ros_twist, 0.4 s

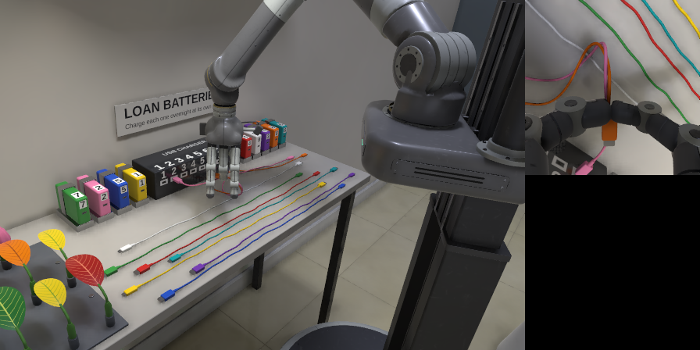R 503 -106 87, -4 5 -100, -25 97 6, 0, tips 0 -13 158, 30 105 171, 0 7 161, -30 105 171. Base. Camera 223 848 608, 16 -88 -46, -97 -22 8

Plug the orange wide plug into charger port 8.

twist: {linear: {x: -0.094, y: -0.196, z: -0.001}, angular: {x: -0.02, y: 0.04, z: -1.08}}
gripper: {position: 0.000}
thumb: {thumb_x: 0.000, thumb_y: 0.005, thumb_z: -0.002}
index: {index_x: 0.000, index_y: 0.000, index_z: 0.000}
middle: {middle_x: 0.000, middle_y: -0.006, middle_z: -0.005}
ring: {ring_x: 0.000, ring_y: 0.000, ring_z: 0.000}
cmd_vel: {linear: {x: 0.000, y: 0.000}, angular: {z: 0.000}}
